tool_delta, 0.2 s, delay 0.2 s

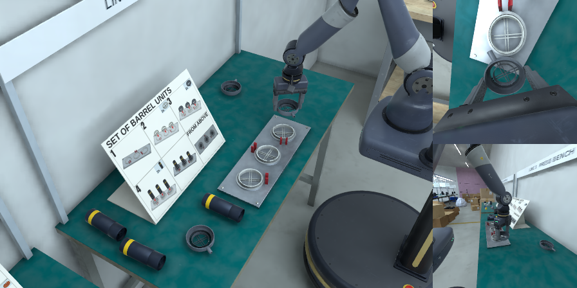R 249 988 1232, -1 100 0, -99 -1 -13, 81. Base. Camera 1069, -1 69 72, 100 1 0

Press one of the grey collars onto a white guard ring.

R547517501500501532489
